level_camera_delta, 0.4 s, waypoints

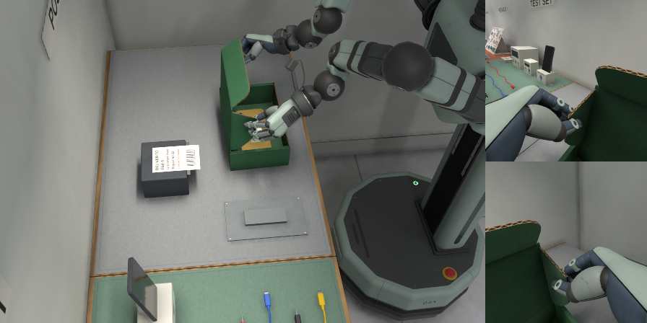R -9 975 1080, -67 59 -46, -58 -3 81, 0, tips 16 33 104, 18 45 106, 4 43 105, -10 38 101. L 25 969 859, -77 58 26, 34 3 94, 0, tips 16 -32 104, 22 -44 106, 4 -41 104, -10 -41 101. Base. Camera 1935, 1 79 61, 100 -1 0

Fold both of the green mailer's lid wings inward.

R502500490499503500500t498518492i498485494m499497499r500499500 L500500509501498500500t499480492i494516492m500502499r500501499
